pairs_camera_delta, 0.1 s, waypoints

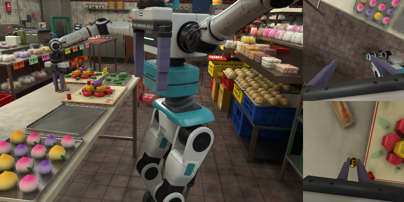R -546 -66 1387, -3 94 33, 99 7 -11, 25. L -6 -58 591, -2 94 34, -42 -31 85, 128. Base. Camera 467, 2 -94 -34

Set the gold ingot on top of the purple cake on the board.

R: position x=+31 y=-44 z=-5 rotation rx=+0.2 ry=-0.5 rz=-0.6 grip=-4 | L: position x=-1 y=+0 z=+0 | base forward=+0 left=+0 turn_left=+0.0
